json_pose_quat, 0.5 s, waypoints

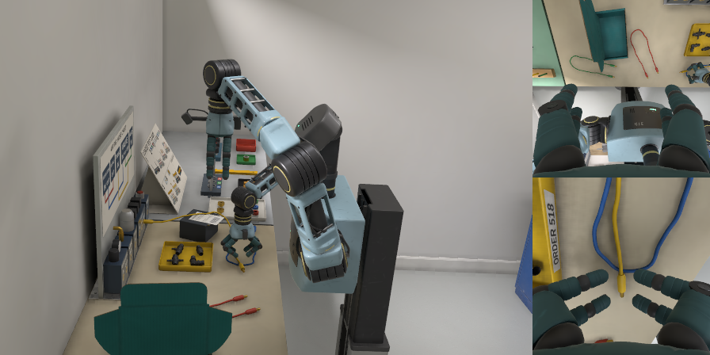R 255 -371 37, 0 0 -100, -97 -22 0, 27, tips 19 -21 109, 19 21 109, -19 21 109, -19 -21 109. L 332 107 544, 0 0 -100, 0 -100 0, 112, tips 19 66 131, 19 -66 131, -19 -66 131, -19 66 131. Base. Camera 296 1476 1032, -6 -93 -35, -100 4 6
{"right": {"position": [0.255, -0.371, 0.037], "rotation": [0.000, -0.782, 0.623, 0.001], "gripper": 0.027, "thumb": [0.019, -0.021, 0.109], "index": [0.019, 0.021, 0.109], "middle": [-0.019, 0.021, 0.109], "ring": [-0.019, -0.021, 0.109]}, "left": {"position": [0.332, 0.107, 0.544], "rotation": [0.000, 1.000, 0.000, -0.001], "gripper": 0.112, "thumb": [0.019, 0.066, 0.131], "index": [0.019, -0.066, 0.131], "middle": [-0.019, -0.066, 0.131], "ring": [-0.019, 0.066, 0.131]}, "base": [0.000, 0.000, 0.000]}

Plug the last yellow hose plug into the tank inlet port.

{"right": {"position": [0.255, -0.373, 0.020], "rotation": [0.000, -0.785, 0.619, 0.001], "gripper": 0.017, "thumb": [0.019, -0.017, 0.107], "index": [0.019, 0.016, 0.107], "middle": [-0.019, 0.016, 0.107], "ring": [-0.019, -0.016, 0.107]}, "left": {"position": [0.331, 0.107, 0.544], "rotation": [0.001, 1.000, 0.000, 0.000]}}
